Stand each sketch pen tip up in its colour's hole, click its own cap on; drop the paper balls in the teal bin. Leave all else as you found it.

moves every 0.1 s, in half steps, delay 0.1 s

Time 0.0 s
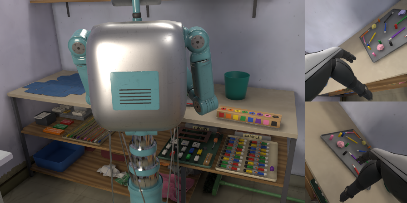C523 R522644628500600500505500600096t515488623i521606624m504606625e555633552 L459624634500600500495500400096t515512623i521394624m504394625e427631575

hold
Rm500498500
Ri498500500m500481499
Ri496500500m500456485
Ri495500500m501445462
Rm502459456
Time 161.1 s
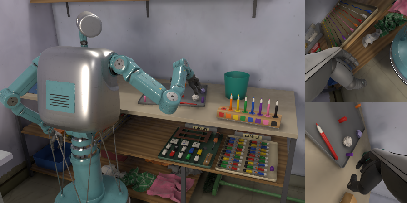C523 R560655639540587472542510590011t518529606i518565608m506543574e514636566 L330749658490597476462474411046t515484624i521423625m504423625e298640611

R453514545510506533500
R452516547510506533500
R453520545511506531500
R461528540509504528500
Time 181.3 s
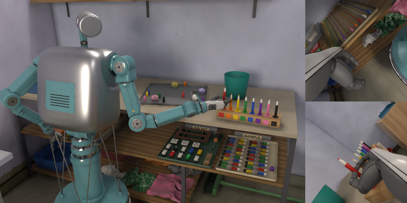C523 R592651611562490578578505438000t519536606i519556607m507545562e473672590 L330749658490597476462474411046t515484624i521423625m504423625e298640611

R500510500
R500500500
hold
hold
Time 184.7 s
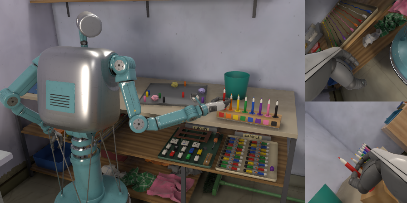C523 R592652611561490578578492438000t519536606i519556607m507545562e474668576 L330749658490597476462474411046t515484624i521423625m504423625e298640611

R500518500
R500520500t500509496i502490493
R500518500t500503499i501496498
R500512500t500499500i500501500
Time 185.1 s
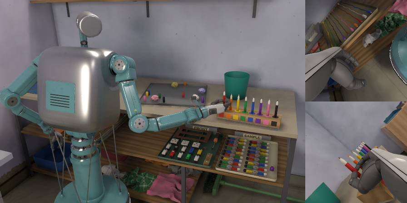C523 R592656611561490578578492438001t519535606i519556607m507545562e475666571 L330749658490597476462474411046t515484624i521423625m504423625e298640611

Rt500499500
R500502500t500499500i500502500
Rt500498500i500502500
Rt500497500i500503500
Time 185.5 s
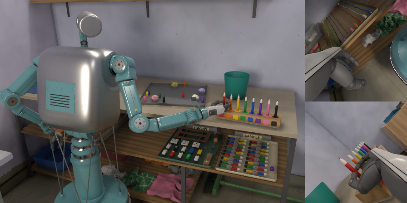C523 R592657611561490578578492438003t519533607i519558608m507545562e475666571 L330749658490597476462474411046t515484624i521423625m504423625e298640611

hold
Rt499500500i500503500m500499504
Ri499502500m500499506
hold
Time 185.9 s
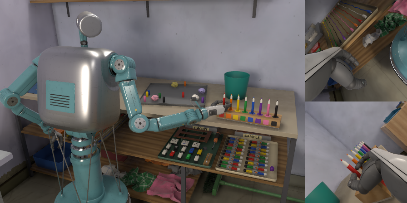C523 R592657611561490578578492438007t519531606i519561608m507545564e475666571 L330749658490597476462474411046t515484624i521423625m504423625e298640611

Rm499500506
Rm499500505
Rm500499505
Rm500500502
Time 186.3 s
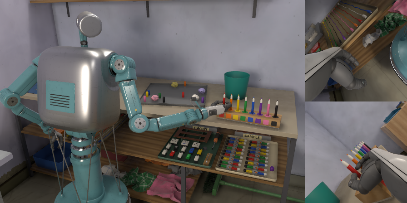C523 R592657611561490578578492438006t518532606i518562608m506544572e475666571 L330749658490597476462474411046t515484624i521423625m504423625e298640611

Rm500500502
hold
hold
hold
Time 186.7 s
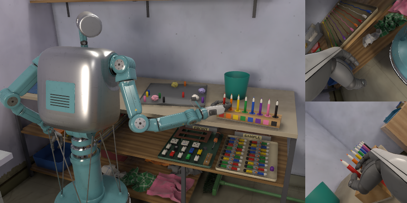C523 R592657611561490578578492438006t518532606i518562608m506544574e475666571 L330749658490597476462474411046t515484624i521423625m504423625e298640611

hold
hold
hold
hold
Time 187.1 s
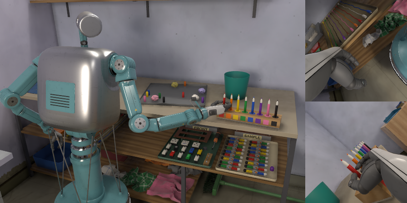C523 R592657611561490578578492438006t518532606i518562608m506544574e475666571 L330749658490597476462474411046t515484624i521423625m504423625e298640611

R487490483
R475478468
R475450468
R482422477
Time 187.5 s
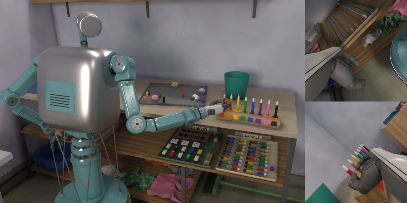C523 R589654607561490578578492438006t518532606i518562608m506544574e472666569 L330749658490597477462475411046t515484624i521423625m504423625e298640611

R491408489
R496406494
R499416497
R500432500
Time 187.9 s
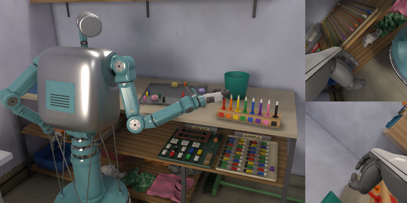C523 R587634604561490578578492438006t518532606i518562608m506544574e471671582 L330749658490597476462474411046t515484624i521423625m504423625e298640611

R500460500
R500486500
hold
hold
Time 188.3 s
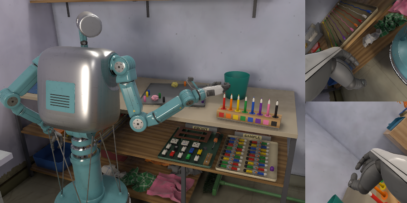C523 R587627604561490578578492438006t518532606i518562608m506544574e476671587 L330749658490597476462474411046t515484624i521423625m504423625e298640611

hold
R500500500
hold
Rt500500501i500501502
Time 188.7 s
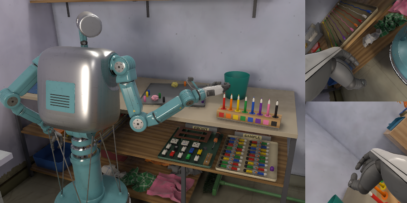C523 R587627604561490578578492438006t518532606i518562608m506544574e476671586 L330749658490597476462474411046t515484624i521423625m504423625e298640611

Rt500494507i498508510
Rt500479517i497524517
Rt501468517i498533514
Rt498464509i500533505
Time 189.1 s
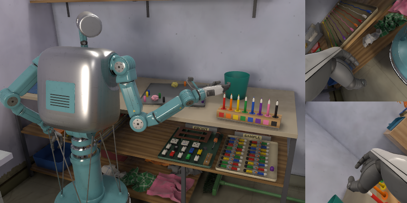C523 R587627604561490578578492438027t518519619i515579623m506544574e476671586 L330749658490597476462474411046t515484624i521423625m504423625e298640611

Rt497475501i500520499
Rt497487498
hold
hold
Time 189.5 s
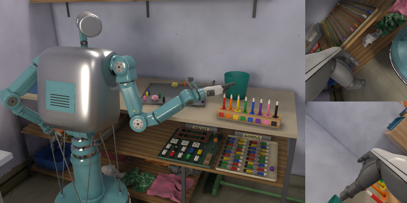C523 R587627604561490578578492438071t516488623i515604624m506544574e476671586 L330749658490597476462474411046t515484624i521423625m504423625e298640611

hold
R501500523494494504500t500504501i500494501
R499502548489488509500t500510501i500489501
R499502567484482511500t500513501i500488500
R499502578480478515500t500513500i500493499
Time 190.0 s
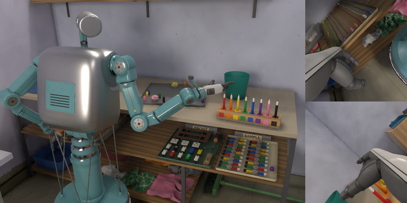C523 R587628609558495581581492442063t515492624i515597626m506544574e477671587 L330749658490597476462474411046t515484624i521423625m504423625e298640611

R500502582478476516500t500512500i500492499
R498500582476476515500t500512500i500489500
R496500581475474513500t500513500i500488500
R497500579473474510500t500511500i500488500
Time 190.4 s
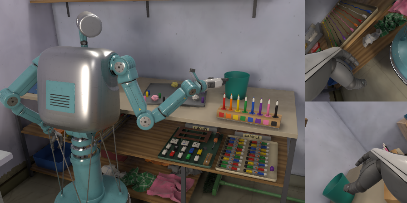C523 R586629627543514589590493458041t515508624i515585625m506544574e485668586 L330749658490597476462474411046t515484624i521423625m504423625e298640611

R497502577472474509500t500510500i500488500
R498502575472474509500t500509500i500495500
R496502575474474508500t500502500i500495500
R494500574473476506500t500503500
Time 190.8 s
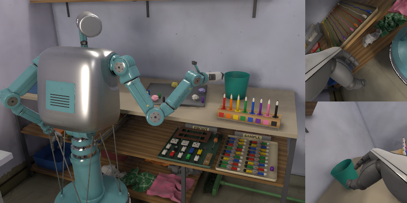C523 R585630644524535591597494477022t515521625i515571625m506544574e497662584 L330749658490597476462474411046t515484624i521423625m504423625e298640611

R493500571471476505500t500502499i500496499
R493502571472474503500t500511498i501488498m500500498
R491502571472474501500t500502500i500498500m500499500
R489500570472474501500t501509498i501492498m500500499
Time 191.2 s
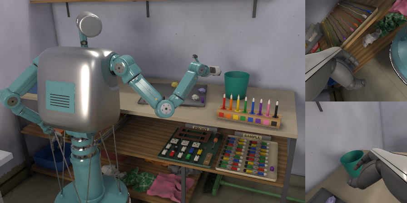C523 R583631660505554584600495497014t515526624i516566625m506544574e510652585 L330749658490597476462474411046t515484624i521423625m504423625e298640611

R489500570473474499500t500496501i499506501m500500501
R487502570473474497500
R485502569474476496500m500500501
R483500568475476494500
